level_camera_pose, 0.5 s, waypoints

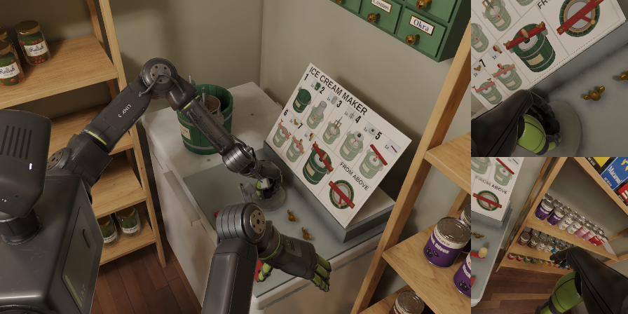R 110 740 437, 0 100 0, 100 0 7, 96, tips 15 -12 123, 21 106 124, 4 106 125, -13 107 122, -28 104 102. L 99 961 854, 1 100 0, -83 1 -56, 31, tips 15 -23 125, 21 -67 126, 4 -71 126, -12 -64 122, -28 -61 109. Base. Camera 1852, 0 69 73, 100 0 0
R527685359500600500600500507096t500500500i500500500m500500500r500500500l500500500 L525740464501600500417501444031t500500500i500500500m500500500r500500500l500500500 B500500500

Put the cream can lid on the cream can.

R528685359 L525738464501600501417501444011t501480495i500513496m500506498r500503500l500497500
